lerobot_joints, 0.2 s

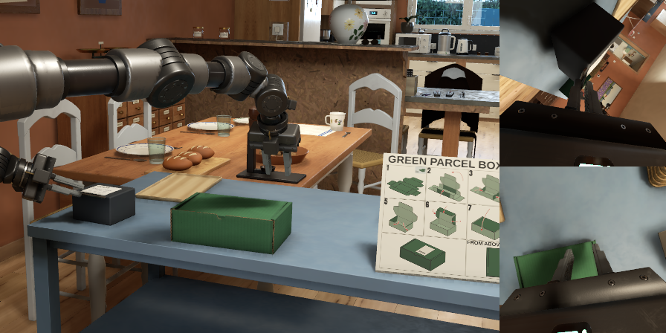R joints 95 3 -139 20 -37 44 -69, 826 -223 965, 40 21 -89, 47 -88 0, 36. L joints 52 52 -102 127 35 -42 -18, 520 169 888, 82 -45 -35, 47 18 87, 9. Torso joints 716. Base. Camera -313 -1255 1314, 69 69 -22, 71 -71 2
{"right_j1.pos": 95.0, "right_j2.pos": 3.4, "right_j3.pos": -138.8, "right_j4.pos": 20.1, "right_j5.pos": -36.8, "right_j6.pos": 43.7, "right_j7.pos": -69.1, "right_grip.pos": 33, "left_j1.pos": 51.5, "left_j2.pos": 52.3, "left_j3.pos": -101.7, "left_j4.pos": 126.8, "left_j5.pos": 35.0, "left_j6.pos": -42.0, "left_j7.pos": -18.4, "left_grip.pos": 8, "t1.pos": 715.5, "forward.pos": 0.0, "left.pos": 0.0, "turn_left.pos": 0.0}

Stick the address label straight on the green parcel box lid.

{"right_j1.pos": 95.0, "right_j2.pos": 3.4, "right_j3.pos": -138.8, "right_j4.pos": 20.0, "right_j5.pos": -36.8, "right_j6.pos": 43.7, "right_j7.pos": -69.1, "right_grip.pos": 33, "left_j1.pos": 51.7, "left_j2.pos": 52.4, "left_j3.pos": -101.6, "left_j4.pos": 127.1, "left_j5.pos": 34.9, "left_j6.pos": -42.3, "left_j7.pos": -18.4, "left_grip.pos": 0, "t1.pos": 715.5, "forward.pos": 0.0, "left.pos": 0.0, "turn_left.pos": 0.0}
